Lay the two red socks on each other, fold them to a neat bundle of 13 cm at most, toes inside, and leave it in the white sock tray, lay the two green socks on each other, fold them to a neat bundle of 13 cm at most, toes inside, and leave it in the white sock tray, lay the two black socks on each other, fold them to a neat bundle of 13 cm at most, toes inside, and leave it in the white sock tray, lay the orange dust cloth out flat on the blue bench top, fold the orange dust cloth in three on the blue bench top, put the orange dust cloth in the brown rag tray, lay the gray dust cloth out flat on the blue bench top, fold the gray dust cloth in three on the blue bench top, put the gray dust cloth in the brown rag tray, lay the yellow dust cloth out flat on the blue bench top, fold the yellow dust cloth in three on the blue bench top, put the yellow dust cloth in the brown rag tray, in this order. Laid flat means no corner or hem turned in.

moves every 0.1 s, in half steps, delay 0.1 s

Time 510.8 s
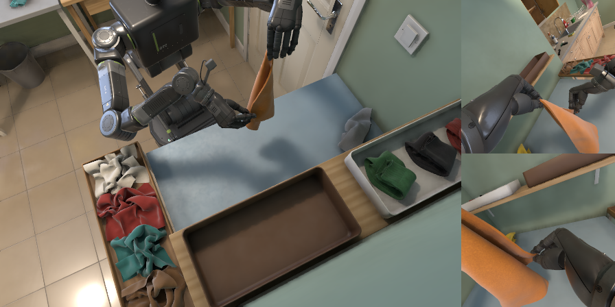C567 R508694369580557519523500403000t514546624i525555627m502547626r487547622l472549609e398709370 L522643384491594468525533591000t514453624i517441627m504451625r488453621l472451609e528665469

R459488488494494519500 L502516502502508500500
R461488488494494519500 L502518502502508500500
R461486488494494519500 L500518502500508498500
R461486486494494519500 L500518502500508498500
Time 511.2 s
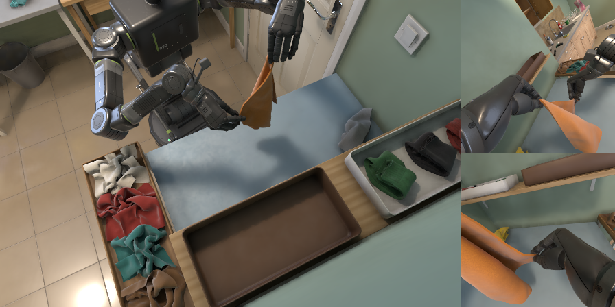C567 R500693366571568519526500404000t514546624i525555627m502547626r487547622l472549609e393703369 L523647384490595469530532590000t514453624i517441627m504451625r488453621l472451609e529668468

R461484488494494519500 L500518502502508498500
R463484488494494519500 L500522502502508500500
R463484490494496519500 L498522500502508500500
R465484490494494521500 L498522500502508500500
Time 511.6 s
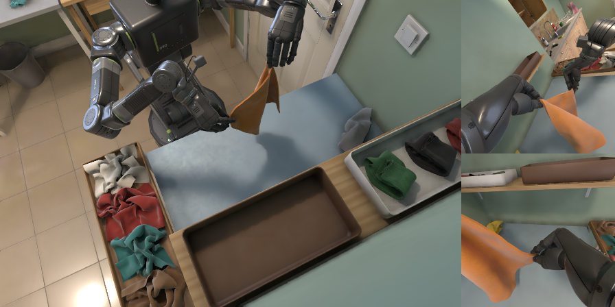C567 R491690362560578519531500405000t514545624i525555627m502547626r487547622l472549609e389697368 L523652384489595471536531588000t514453624i517441627m504451625r488453621l472451609e530672468

R467482490494494521500 L496522500502508500500
R467480490494494519500 L496524502502508498500
R469480491492494519500 L496524502502508498500
R469480493492494519500 L494526499502508500500e506518503
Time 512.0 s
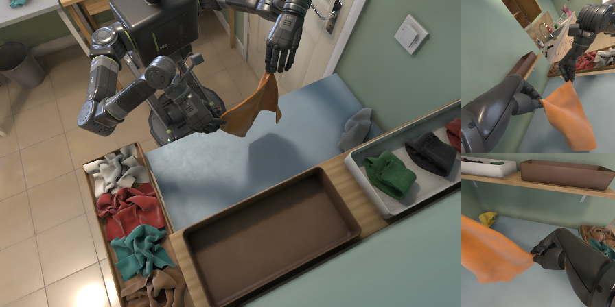C567 R484688360548586517534500406000t514545624i525555627m502547626r487547622l472549609e388691368 L523657384488596473540530587000t514453624i516441627m504451625r488453621l472451609e531675467

R469478493492496519500 L492528497500508500500
R471478493492496519500 L492528497500510498500
R473478493492494519500 L490528497502510498500
R472478495492494519500 L490528497502508500500
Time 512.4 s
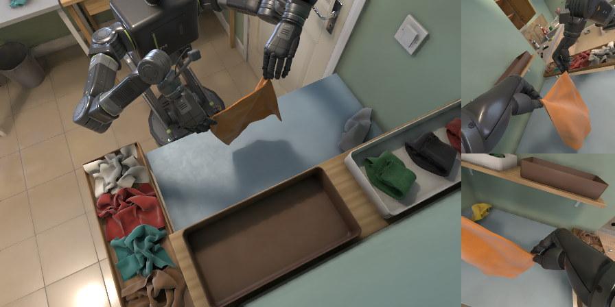C567 R478684358535593514537500407000t514545624i525555627m502547626r487547622l472549609e387686369 L522663383487596475546529584000t514453624i516441627m504451625r488453621l472451609e532678467

R474478495492494519500 L488528497502508500500
R476478495492494519500 L488528495502508500500
R478478496492494519500 L487528495502508498500
R478478498492494519500e495460510 L487530495500508498500
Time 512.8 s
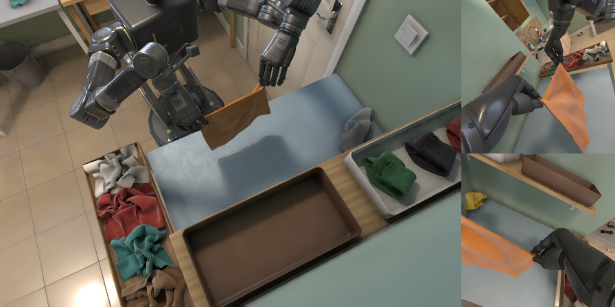C567 R473681356524596511541500409000t515545624i525555627m502547626r487547622l472549609e388682370 L520668382486596477550527582000t514453624i516441627m504451625r488453621l472451609e532681466

R480478500490496517500e493456509 L487528495500508498500
R482478500490496515500e495466510 L486524497500506500500
R486484500495496513500e499476508 L488520497502506500500
R490486499497496510500e495478508 L490512497
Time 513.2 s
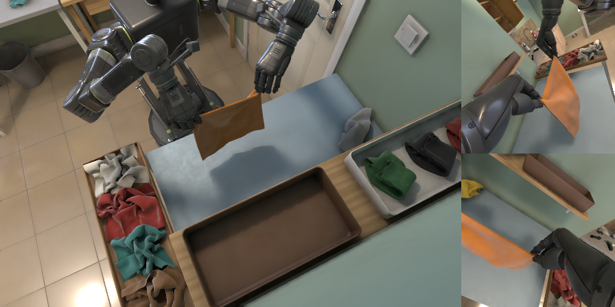C567 R468677355512599505544500410000t515545624i525555627m502547626r487547622l472549609e387675372 L517674380485596478554526580000t514453624i516441627m504451625r488453621l472451609e532686465

hold
L498502502
hold
R500496504498500500500
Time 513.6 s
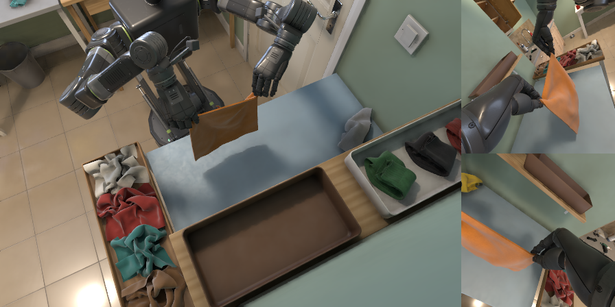C567 R467676355508600504545500411000t515545624i525555627m502547626r487547622l472549609e386672372 L516676380485597479555526579000t514453624i516441627m504451625r488453621l472451609e532686464

hold
hold
hold
R500498502
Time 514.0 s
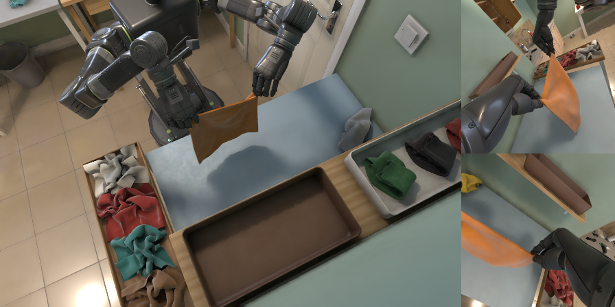C567 R467676355508600503545500411000t515545624i525555627m502547626r487547622l472549609e386671372 L516676380485597479555526579000t514453624i516441627m504451625r488453621l472451609e532686464

hold
hold
hold
hold
